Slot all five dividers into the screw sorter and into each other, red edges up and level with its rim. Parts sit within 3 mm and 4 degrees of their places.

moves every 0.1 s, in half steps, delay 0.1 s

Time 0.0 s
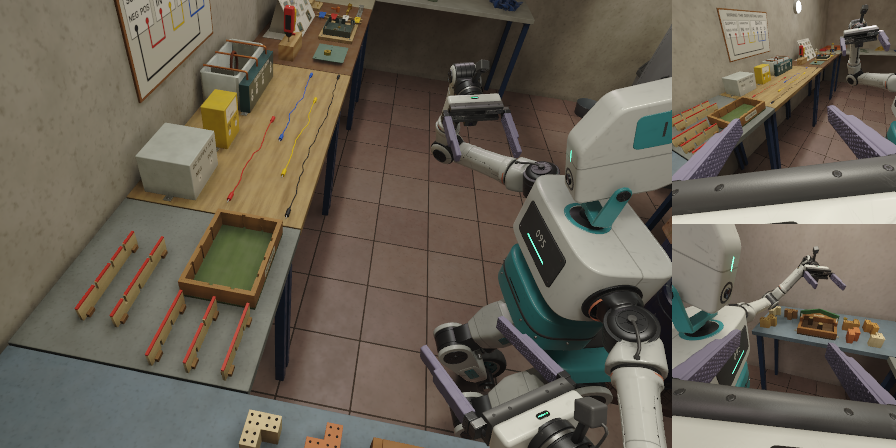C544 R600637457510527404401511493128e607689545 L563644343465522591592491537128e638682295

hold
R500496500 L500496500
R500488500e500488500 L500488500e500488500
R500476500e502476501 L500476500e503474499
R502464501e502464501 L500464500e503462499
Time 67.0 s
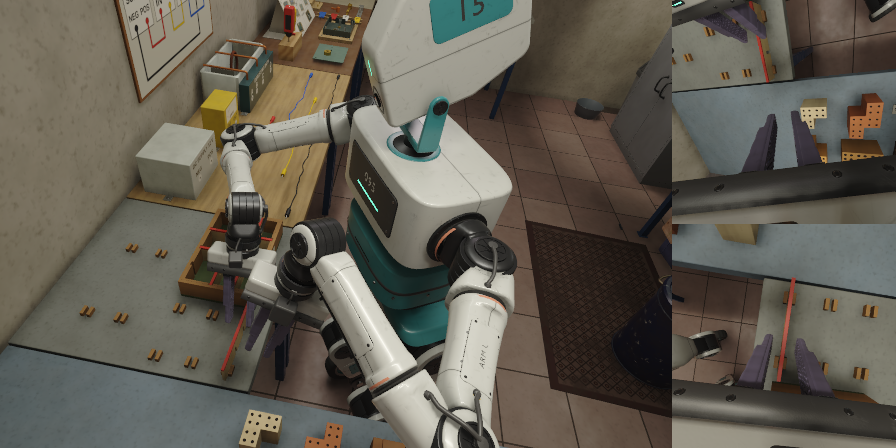C544 R467706384495595469401500516034e456655477 L482671348468594493594531483022e545631295

R499520493
R498530490499500502500
R497536489
R497534489
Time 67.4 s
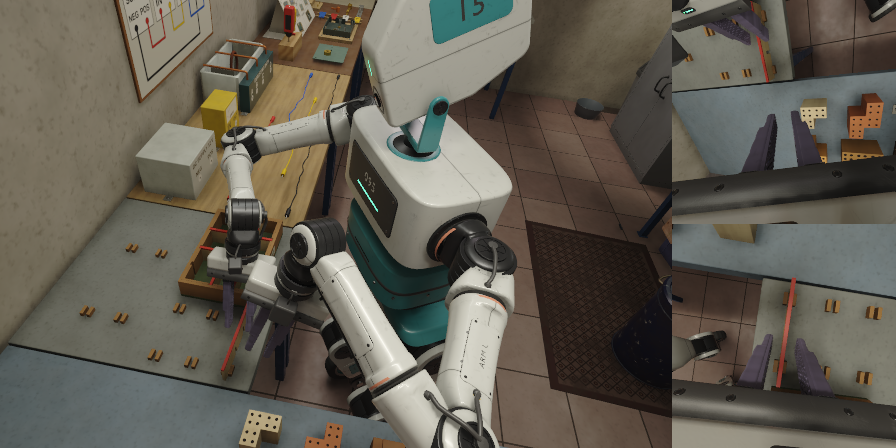C544 R466710382495595469401500516034e456657476 L482671348468594493594531483022e545631295

R497522492
R500512496
R501506498
hold
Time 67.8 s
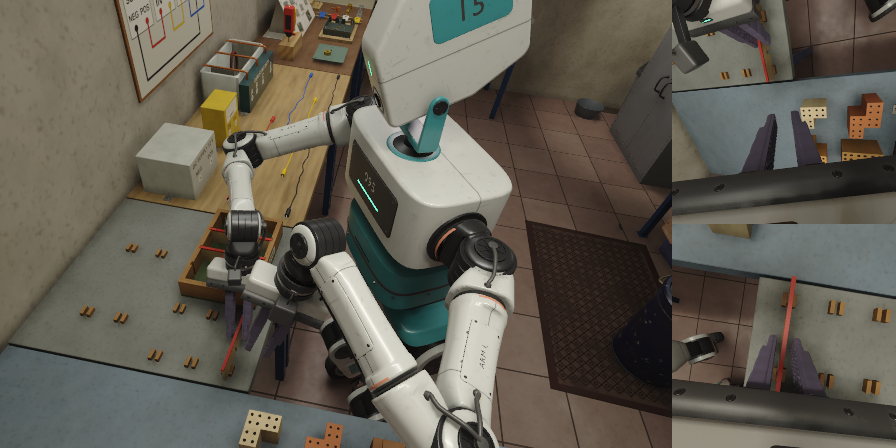C544 R466715381495595469401500516022e457659476 L482671348468594493594531483022e545631295

hold
R500500500500502500478
hold
R500500500500500500500
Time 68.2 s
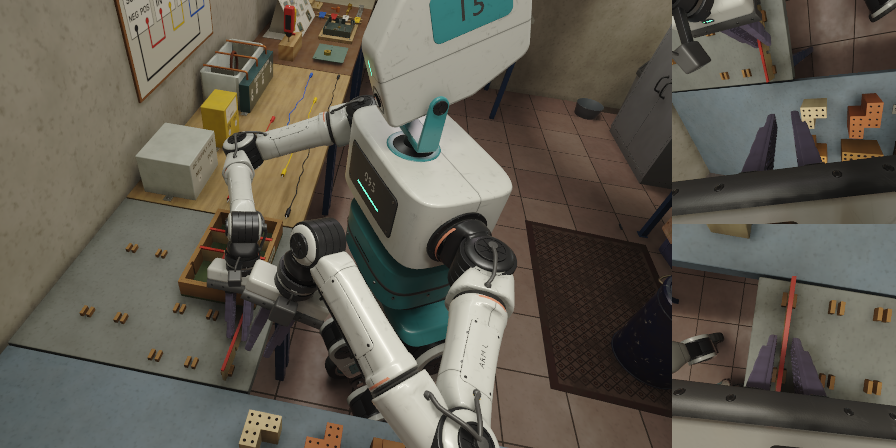C544 R466715380495595469401500516022e457660475 L482671348468594493594531483022e545631295

hold
hold
hold
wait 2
R500494500
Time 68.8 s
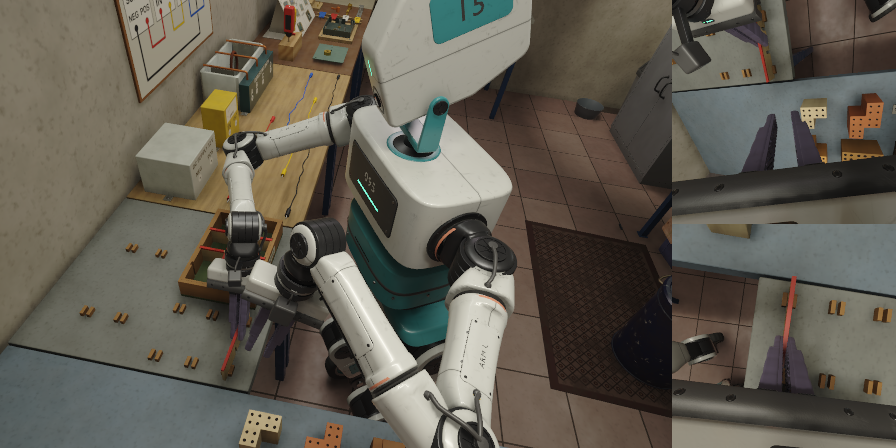C544 R466715380495595469401500516005e457660475 L482671348468594493594531483022e545631295

R500486500
R500466500
R500448500
R500434500
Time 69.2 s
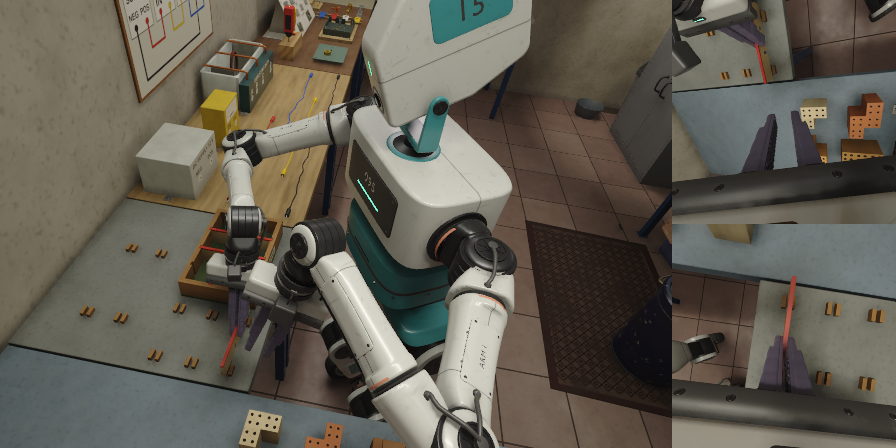C544 R466710381495595469401500516005e457658475 L482671348468594493594531483022e545631295

R499432502500502500500
R496444507500510500500
R494464517500520500500
R487482534500538500500
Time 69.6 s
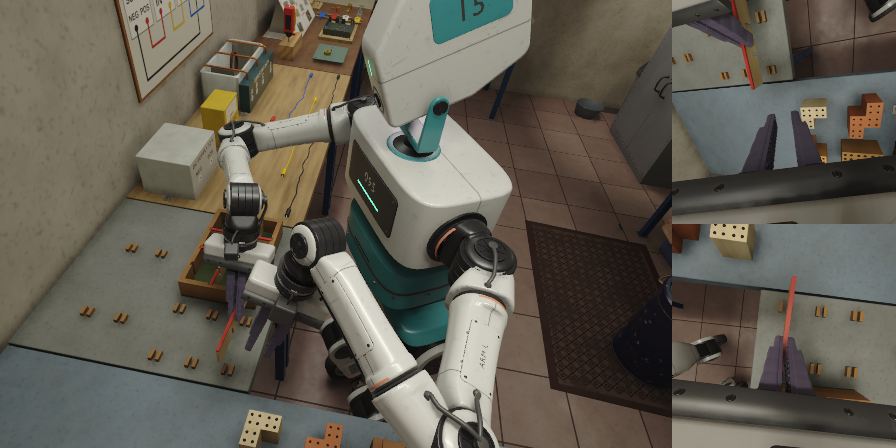C544 R465697382493595469402500521005e455651474 L482672348468594493594531483022e545631295

R483494547500554500500
R481498555500562500500
R479500559500566500500
R478500561501568498500
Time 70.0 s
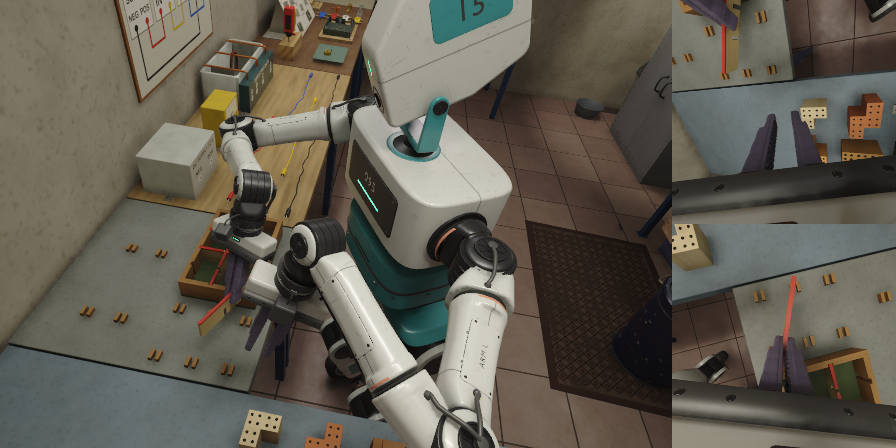C544 R461696392481595474419500558005e455651479 L482671348468594493594531483022e545631295

R480500562501570498500e497488519
R482502562502570501500e494474521
R482502562502568501500e493456519
R482502562500568500500e493444523
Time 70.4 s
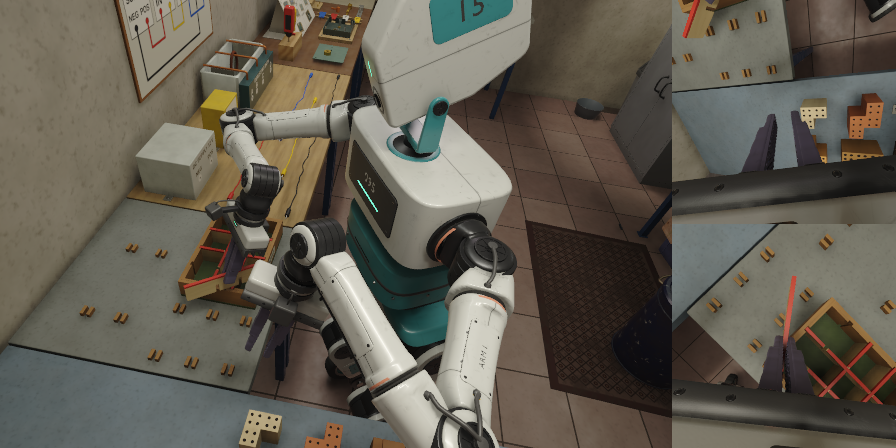C544 R457696406471595487459500591005e454649484 L482671348468594493594531483022e545631295

R483506561500566500500e494446524
R485510555501560498500e499470515
R488514546501550498500e500482513
R494512529500532500500e500486509
